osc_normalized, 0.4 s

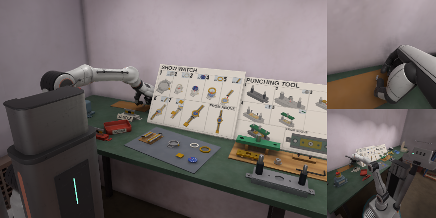R 131 -769 23, 37 -20 -91, -45 -89 1, 7, tips 24 46 155, 25 87 157, 9 62 105, -14 57 94, -30 55 85. Base. Camera -793 345 539, 54 -77 -35, -82 -57 0

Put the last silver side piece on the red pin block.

[0.060, -0.043, -0.065, 0.000, 0.000, 0.000, 0.89, 0.000, 0.000, 0.000, 0.000, 0.000, 0.000, 0.000, 0.000, 0.000, 0.000, 0.000, 0.000, 0.000, 0.000, 0.000, 0.000, 0.000, 0.000]
